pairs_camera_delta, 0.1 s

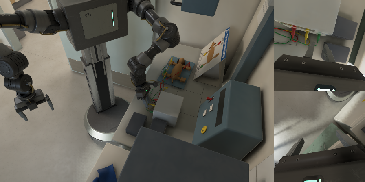R -465 102 897, -1 66 75, 86 -38 35, 110. L 67 76 1166, 29 79 54, -37 61 -70, 32. Base. Camera 1873, 1 -66 -75

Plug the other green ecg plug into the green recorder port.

R: position x=-1 y=+1 z=+0 rotation rx=+0.0 ry=+0.0 rz=+0.0 | L: position x=-33 y=-28 z=-37 rotation rx=+1.2 ry=+2.3 rz=+0.4 | base forward=+0 left=+0 turn_left=+0.0
